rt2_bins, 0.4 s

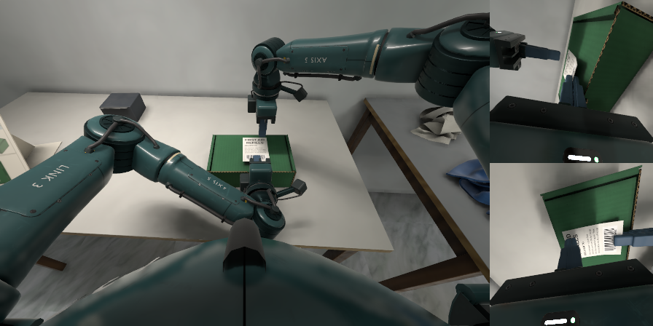R 544 -53 113, 1 0 -100, -100 0 -1, 0. L 450 -34 90, 97 1 -25, -25 0 -97, 0. Base. Head 0 49. Camera 108 0 471, 66 0 -75, 0 -100 0

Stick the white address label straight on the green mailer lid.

0 128 142 109 128 128 128 255 128 128 128 128 128 128 254 128 128 128 128 128
